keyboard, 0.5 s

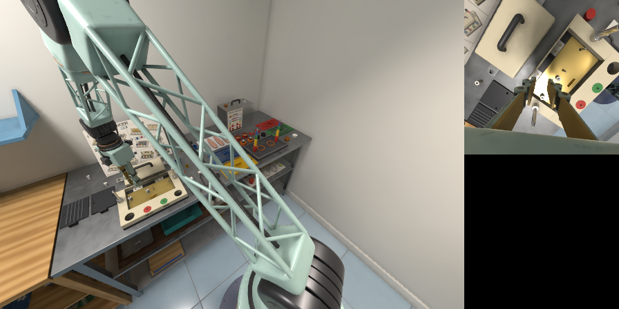R -522 639 537, 0 100 0, 90 0 -43, 34. Base. Camera 743, 0 64 76, 100 0 0

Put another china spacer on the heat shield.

> a127 f1 w30 q34
